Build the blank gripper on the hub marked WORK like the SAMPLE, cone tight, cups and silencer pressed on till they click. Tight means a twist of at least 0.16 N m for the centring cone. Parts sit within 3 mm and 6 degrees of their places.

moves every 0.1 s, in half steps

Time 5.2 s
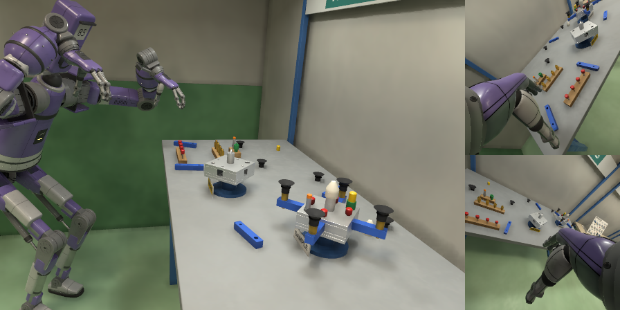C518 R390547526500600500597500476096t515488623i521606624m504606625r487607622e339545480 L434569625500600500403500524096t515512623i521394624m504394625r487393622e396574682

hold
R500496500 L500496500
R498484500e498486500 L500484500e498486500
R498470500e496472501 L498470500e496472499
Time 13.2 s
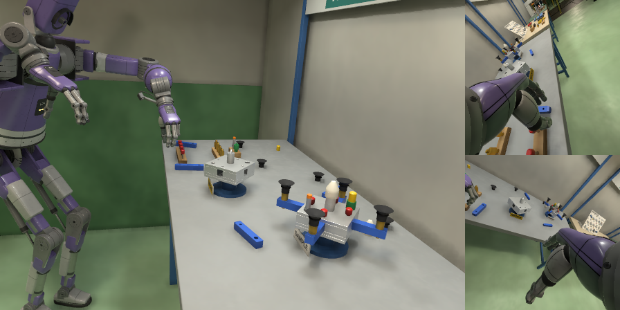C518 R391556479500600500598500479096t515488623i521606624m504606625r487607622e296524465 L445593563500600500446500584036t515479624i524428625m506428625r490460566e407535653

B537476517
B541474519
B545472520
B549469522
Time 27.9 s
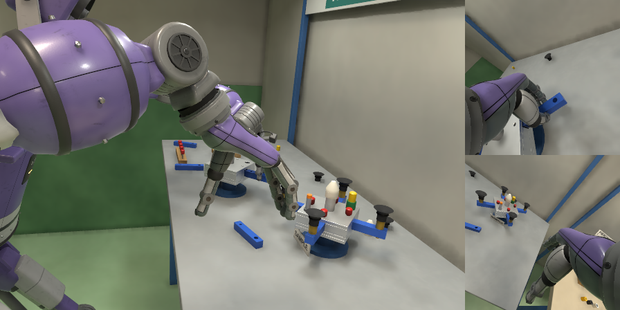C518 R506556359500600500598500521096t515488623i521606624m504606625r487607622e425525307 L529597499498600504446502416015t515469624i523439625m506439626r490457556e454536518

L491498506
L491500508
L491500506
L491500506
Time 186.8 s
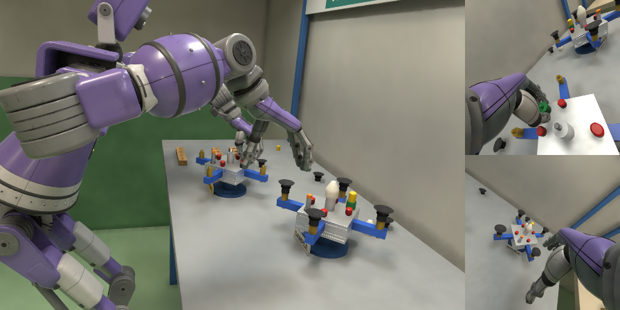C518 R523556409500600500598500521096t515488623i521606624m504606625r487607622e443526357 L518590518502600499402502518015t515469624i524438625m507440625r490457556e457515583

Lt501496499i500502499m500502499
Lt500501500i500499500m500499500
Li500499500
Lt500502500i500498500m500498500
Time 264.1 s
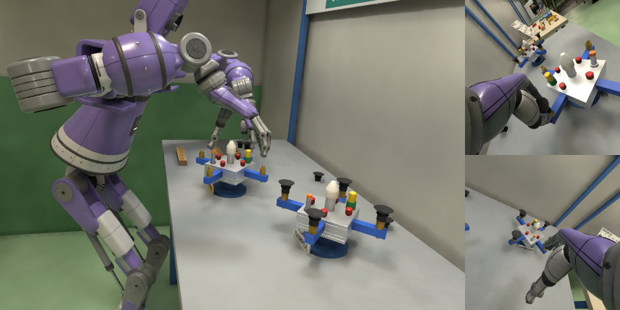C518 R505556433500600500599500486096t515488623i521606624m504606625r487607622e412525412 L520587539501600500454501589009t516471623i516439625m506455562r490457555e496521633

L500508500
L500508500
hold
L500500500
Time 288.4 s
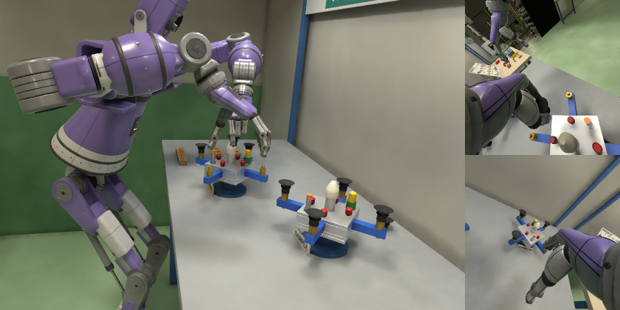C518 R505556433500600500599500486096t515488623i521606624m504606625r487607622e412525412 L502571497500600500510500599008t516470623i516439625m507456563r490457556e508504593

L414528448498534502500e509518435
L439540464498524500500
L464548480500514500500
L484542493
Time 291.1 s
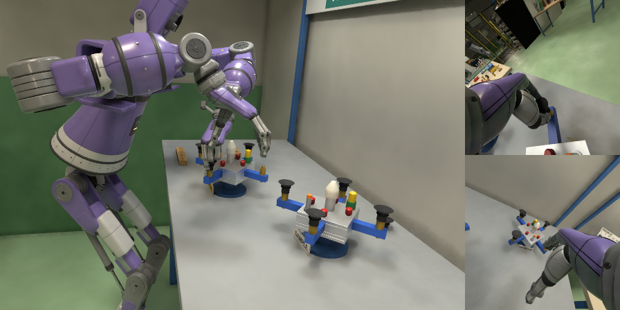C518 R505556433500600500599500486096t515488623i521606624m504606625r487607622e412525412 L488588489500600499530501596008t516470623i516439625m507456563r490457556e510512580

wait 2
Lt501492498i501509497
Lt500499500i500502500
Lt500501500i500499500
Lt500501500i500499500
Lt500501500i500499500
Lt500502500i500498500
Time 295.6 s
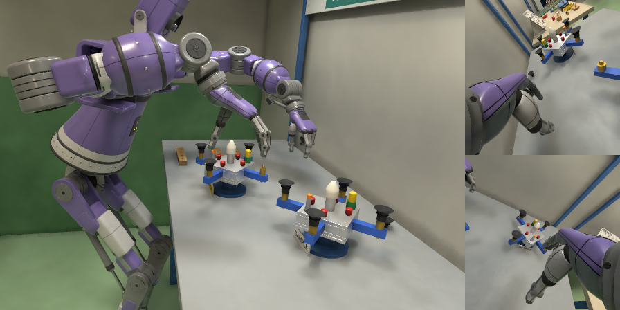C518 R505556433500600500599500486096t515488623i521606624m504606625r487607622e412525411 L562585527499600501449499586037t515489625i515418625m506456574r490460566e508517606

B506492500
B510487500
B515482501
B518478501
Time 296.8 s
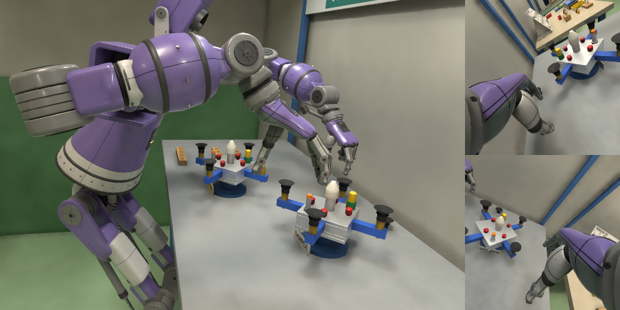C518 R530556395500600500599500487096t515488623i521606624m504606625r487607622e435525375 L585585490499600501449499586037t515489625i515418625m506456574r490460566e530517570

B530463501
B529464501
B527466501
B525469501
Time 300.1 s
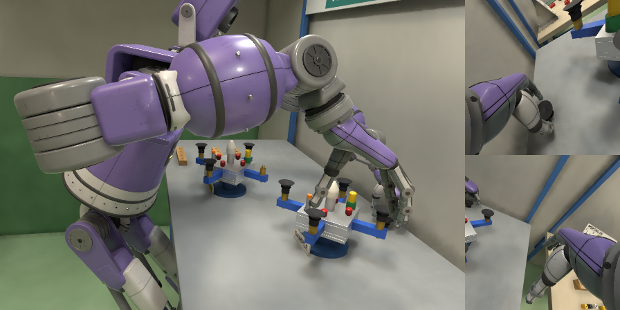C518 R548556366500600500599500488096t515488623i521606624m504606625r487607622e455525343 L614612463500600500449500586037t515489625i515418625m506456574r490460566e552538531

L500522500
L500510500
hold
hold
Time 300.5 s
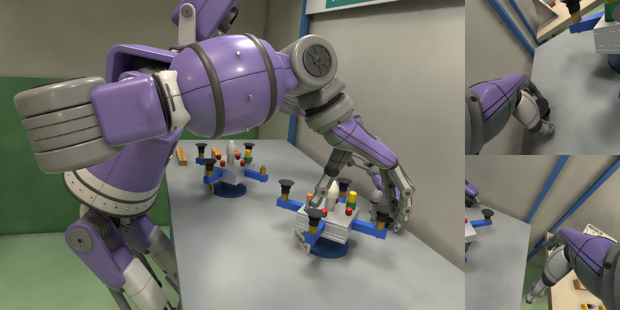C518 R548556366500600500599500488096t515488623i521606624m504606625r487607622e455525343 L614615463500600500448500586037t515489625i515418625m506456574r490460566e551540531

L500500502
hold
hold
Lt500495500i500505500
hold
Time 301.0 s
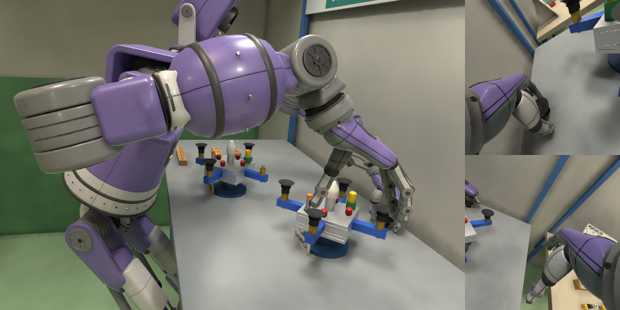C518 R548556366500600500599500488096t515488623i521606624m504606625r487607622e455525343 L614615464500600500448500586037t515489625i515418625m506456574r490460566e551540531

Li500505500
Lt500496500i500505500
Lt500496500
Lt500496500i500504500
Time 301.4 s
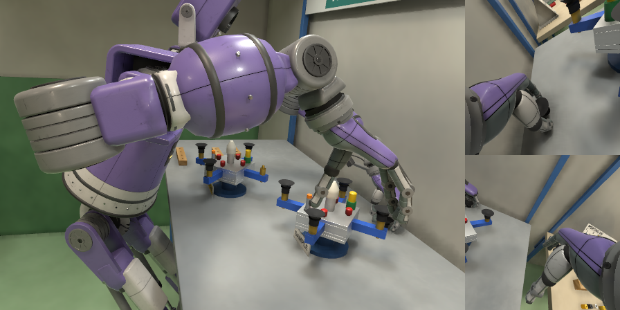C518 R548556366500600500599500488096t515488623i521606624m504606625r487607622e455525343 L614615464500600500448500586026t515482625i515426625m506456574r490460566e551540531

Lt500496500i500504500
Lt499496500i499504500
Lt499495500i499504500
Lt500495500i500504500
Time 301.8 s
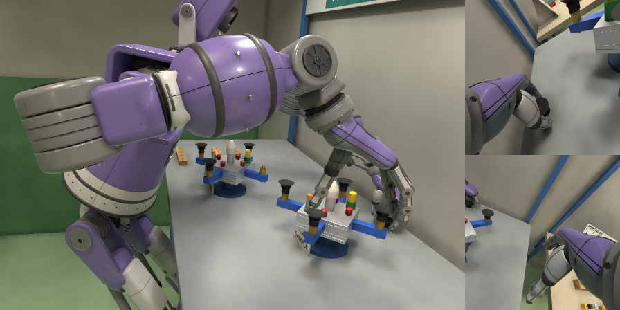C518 R548556366500600500599500488096t515488623i521606624m504606625r487607622e455525343 L614615464500600500448500586019t515477625i515430625m506456574r490460566e551540531

Lt500495500i500505500
Lt500495500i500505500
Lt500495500i500505500
Lt500499500i500501500
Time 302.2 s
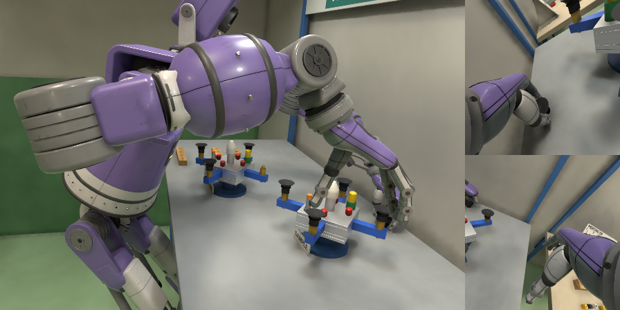C518 R548556366500600500599500488096t515488623i521606624m504606625r487607622e455525343 L614615464500600500448500586012t515472625i515434626m506456574r490460566e551540531

Lt501493498i501507498m500500499r500500499
Lt501486496i502514496m500500497r500500497
Lt501483495i502516495
Lm500500497r500500497
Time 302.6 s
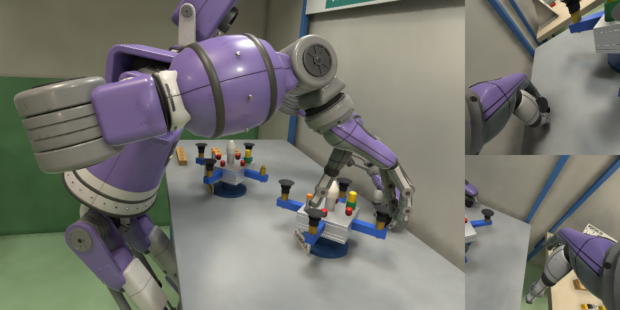C518 R548556366500600500599500488096t515488623i521606624m504606625r487607622e455525343 L614615464500600500448500586008t515469624i516437625m506456571r490460563e551540531

Lm500500497r500500497
Lm500500497
Lm500500497r500499497
hold
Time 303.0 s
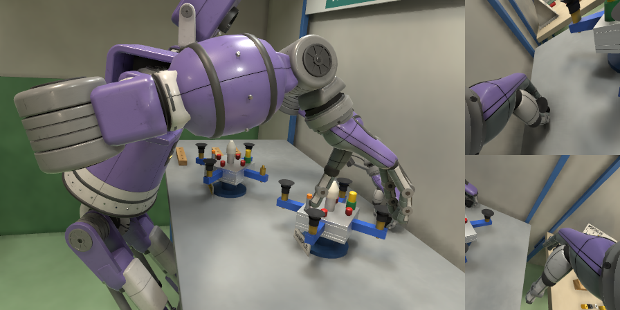C518 R548556366500600500599500488096t515488623i521606624m504606625r487607622e455525343 L614615464500600500448500586008t515469624i516437624m506456568r490459559e551540531

L500494500t502486496m500500497r500499497
L500486500
L502468500m500500497r500499498
L500450500e503464508
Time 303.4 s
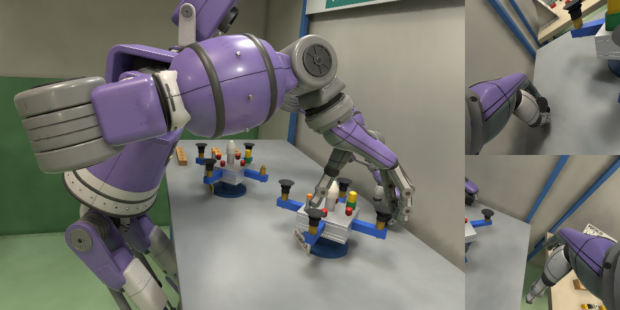C518 R548556366500600500599500488096t515488623i521606624m504606625r487607622e455525343 L614610464500600500448500586007t515469624i515437624m506456564r490458556e551538532

L492436503500504500500t501486496m500499498r500499499e499452518
L479432508500512500500
L460428515500520500500
L441420525500530500500
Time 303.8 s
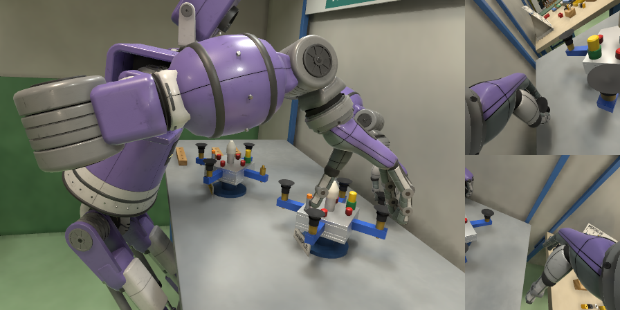C518 R548556366500600500599500488096t515488623i521606624m504606625r487607622e455525343 L608595466501600500458501591008t515469623i515437624m506455563r490457556e550528538

L428412529500536502500
L421412533500542502500e473464564
L415416534500544502500e470468560
L411418536500546502500e468468557
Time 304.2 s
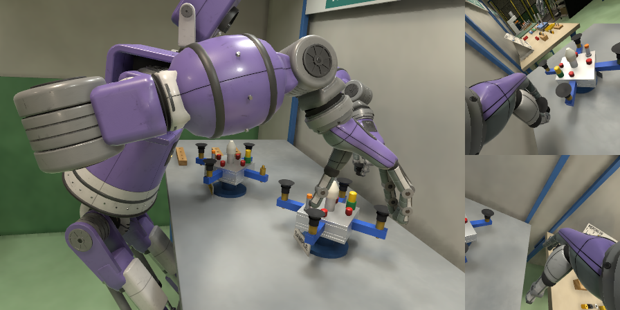C518 R548556366500600500599500488096t515488623i521606624m504606625r487607622e455525344 L591577473501600500486500599008t515469623i515437624m506455563r490457556e545521552

L407422537500548502500
L405426539500550502500
L403430540500550502500
L403438540501550504500e472484538
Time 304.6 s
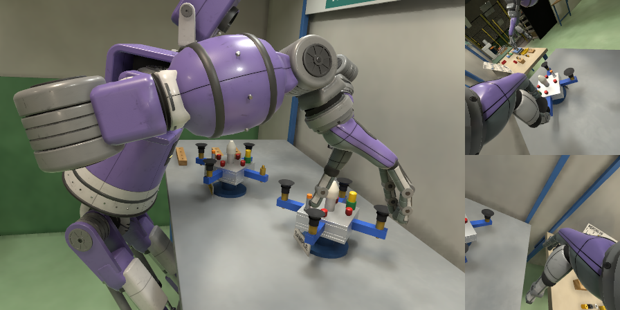C518 R548556366500600500599500488096t515488623i521606624m504606625r487607622e455525344 L571561481501600500521500598008t515469623i515437624m506455563r490457556e537517563

L398446543501552504500e468484534
L392452544500556502500e469486532
L390468546502558502500
L392488544500556502500
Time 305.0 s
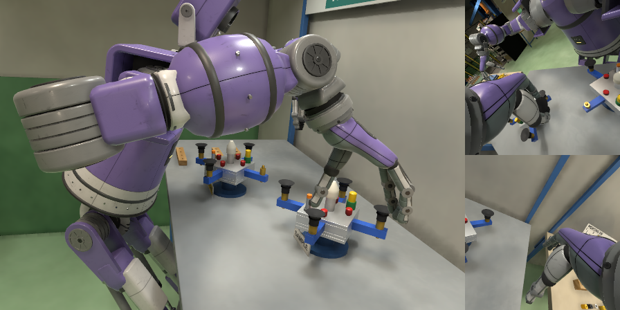C518 R548556366500600500599500488096t515488623i521606624m504606625r487607622e455525343 L548553491502600500558499581008t515469623i515437624m506455563r490457556e530514571

L402518540501552504500
L415546536501544504500e478520524
L434574528500534502500
L455596520500524502500
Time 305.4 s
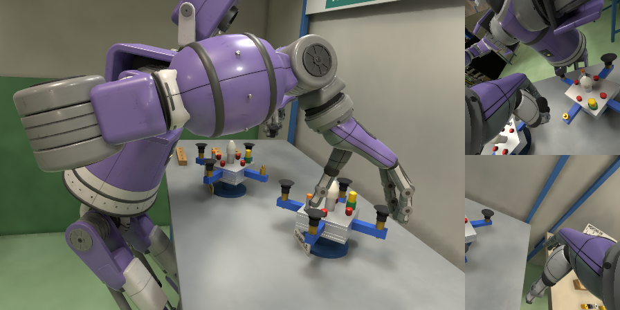C518 R548556366500600500599500488096t515488623i521606624m504606625r487607622e455525343 L532564497501600499579500561008t515469623i515437624m506455563r490457556e525519576

L472600511500516502500
L487586504
L494566503e502520498
L498542502
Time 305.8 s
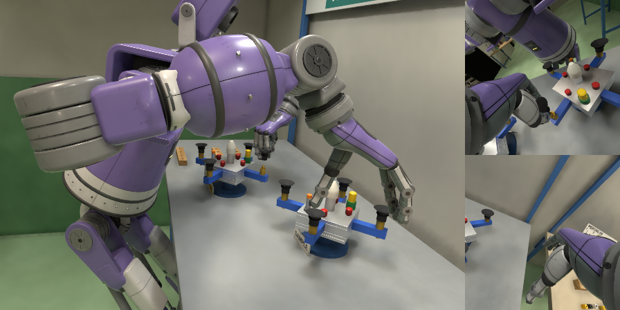C518 R548556366500600500599500488096t515488623i521606624m504606625r487607622e455525344 L529581499500600500582500557008t515469623i515437624m506455563r490457556e525526577

L500520500
L500508500
hold
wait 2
L500502500
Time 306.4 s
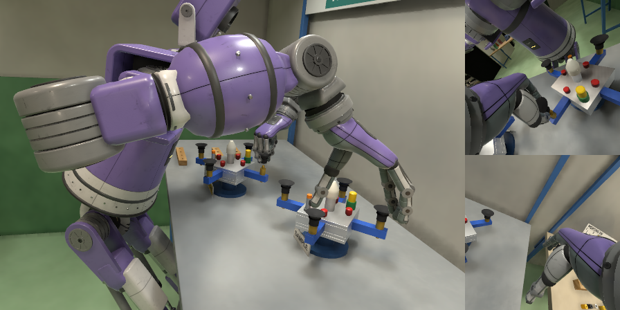C518 R548556366500600500599500488096t515488623i521606624m504606625r487607622e455525343 L529583499500600500582500557008t515469623i515437624m506455563r490457556e525527577

L502504500
L502506500
L502506500
L500506500
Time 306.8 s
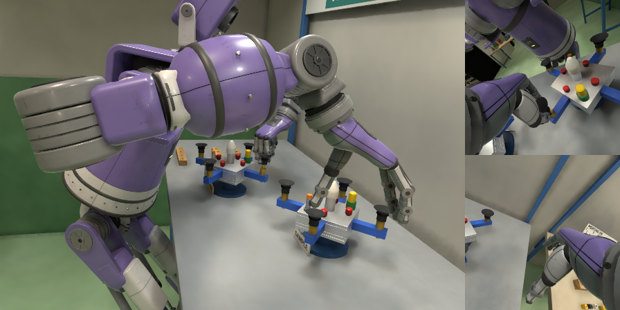C518 R548556366500600500599500488096t515488623i521606624m504606625r487607622e455525343 L529584499500600500582500557008t515469623i515437624m506455563r490457556e525527577

L498506500
L498508500
L500508500
L500508500
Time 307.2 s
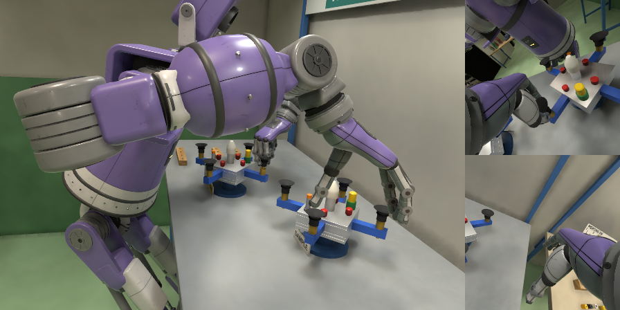C518 R548556366500600500599500488096t515488623i521606624m504606625r487607622e455525343 L529586499500600499582500558008t515469623i515437624m506455563r490457556e525528577

L498508500
L498508500
L498506500
L498506500
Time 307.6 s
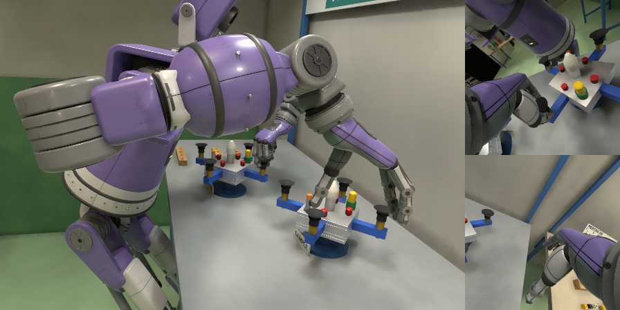C518 R548556366500600500599500488096t515488623i521606624m504606625r487607622e455525343 L529587499500600500582500557008t515469623i515437624m506455563r490457556e525529577

L498508500
hold
L500504502
hold
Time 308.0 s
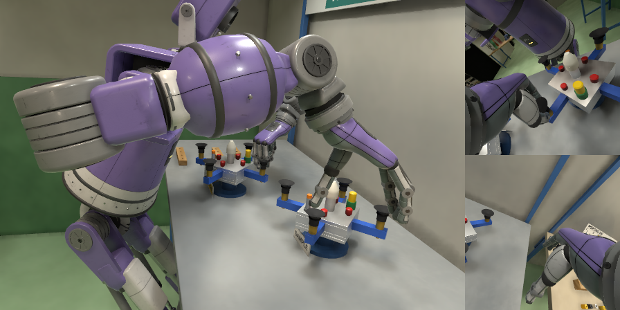C518 R548556366500600500599500488096t515488623i521606624m504606625r487607622e455525343 L529588499500600499582500557008t515468623i515437624m506455563r490457556e525529577

hold
L500500500
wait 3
Lt501489497i502512496
Lt501495499i501505499
Lt500501500i500499500
Lt500501500
Lt500501500i500499500
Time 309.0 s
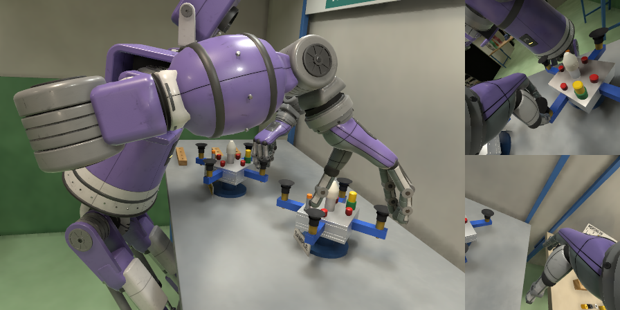C518 R548556366500600500599500488096t515488623i521606624m504606625r487607622e455525343 L529588499500600500582500558011t515471624i515435625m506455563r490457556e525529577

Lt500501500i500498500
Lt500504500i500496500m500500501
Lt500513500i499488500m500501505r500502505
Lt500516501i499485501m500502507r500501505
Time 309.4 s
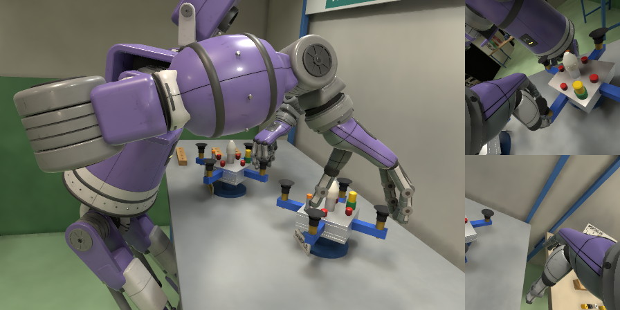C518 R548556366500600500599500488096t515488623i521606624m504606625r487607622e455525343 L529588499500600500582500557024t515479624i515426625m506456566r490459559e525529577

Li500489501m500501507r500501505
Lm500500506r500501505
Lr500501505
Li500499500
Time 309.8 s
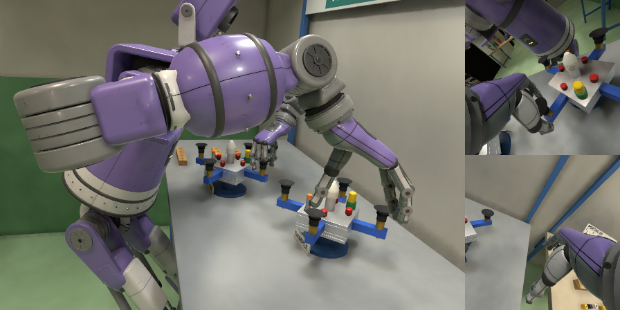C518 R548556366500600500599500488096t515488623i521606624m504606625r487607622e455525343 L529588499500600500582500557036t515488625i515418626m506456573r490460565e525529577

Lm500500501
hold
L500492500
L500482500
L500462500
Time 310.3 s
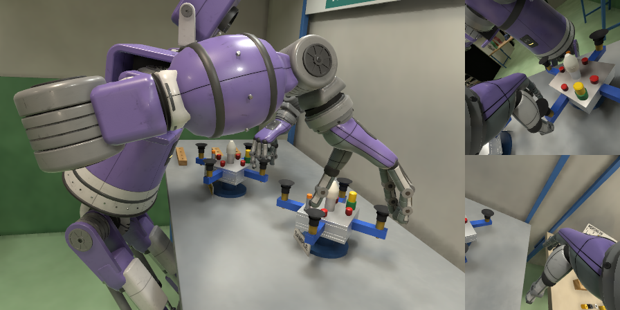C518 R548556366500600500599500488096t515488623i521606624m504606625r487607622e455525343 L529586499500600499582500558036t515488625i515418626m506456574r490460566e525528577

L502442498
L510430476
L519430450e545468455
L532440427502502502500e563466434
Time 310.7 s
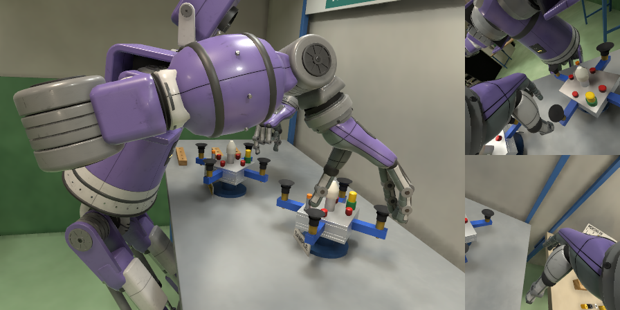C518 R548556366500600500599500488096t515488623i521606624m504606625r487607622e455525344 L531572494500600500582500557036t515488625i515418626m506456574r490460566e529523574

L537450412e567466421
L537464412500500500500
L533474423
L523484445
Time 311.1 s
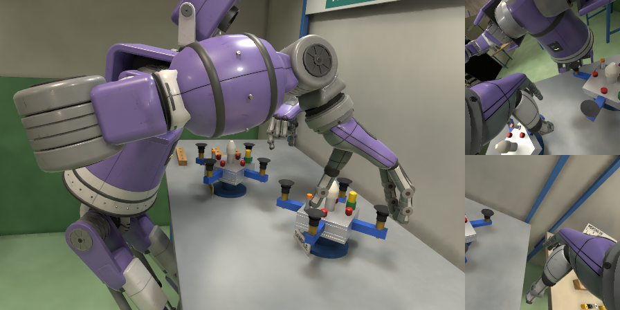C518 R548556366500600500599500488096t515488623i521606624m504606625r487607622e455525343 L538564478500600501582500557036t515488625i515418626m506456574r490460566e542518557

L514492465
L507496482
hold
hold
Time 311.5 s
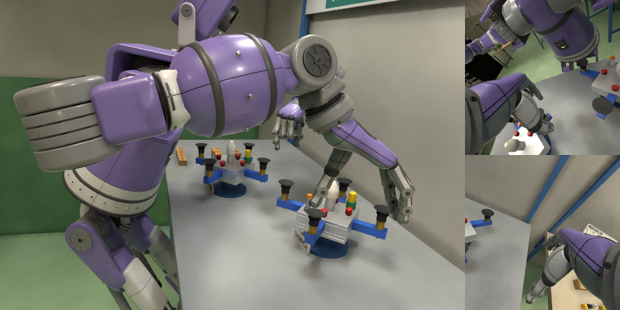C518 R548556366500600500599500488096t515488623i521606624m504606625r487607622e455525344 L540563471500600500582500557036t515488625i515418626m506456574r490460566e544517552

hold
hold
hold
hold
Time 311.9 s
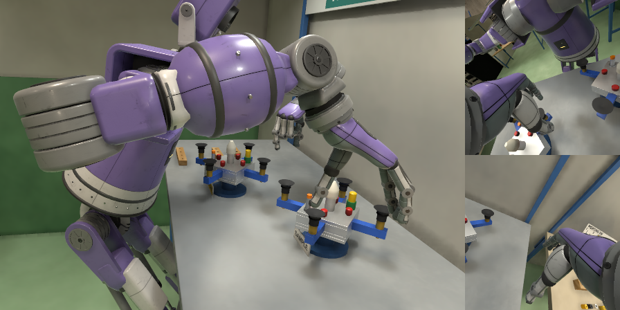C518 R548556366500600500599500488096t515488623i521606624m504606625r487607622e455525343 L540563471500600500582500557036t515488625i515418626m506456574r490460566e544517552

hold
hold
hold
hold
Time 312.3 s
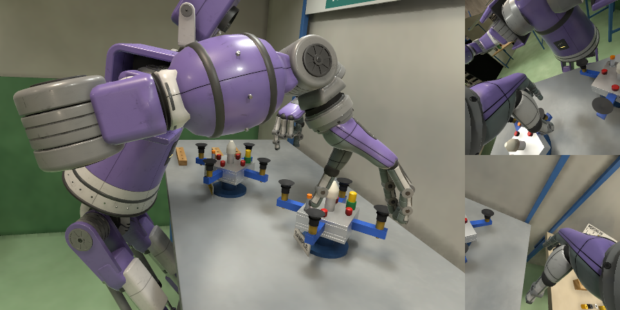C518 R548556366500600500599500488096t515488623i521606624m504606625r487607622e455525343 L540563471500600500582500557036t515488625i515418626m506456574r490460566e544517552

done
